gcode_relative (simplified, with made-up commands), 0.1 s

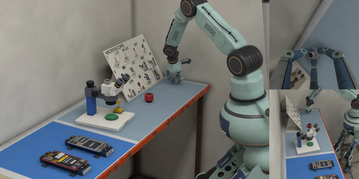R 163 -569 794, -22 -40 -89, 44 77 -46, 25, tips 0 -20 145, 17 9 146, -18 10 146. Base. Camera 616 1813 1683, -8 -93 -37, -100 9 -1

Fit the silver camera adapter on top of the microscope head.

G91 G1 X1.2 Y1.0 Z8.0 A-0.1 B-0.5 C0.5 S9.8
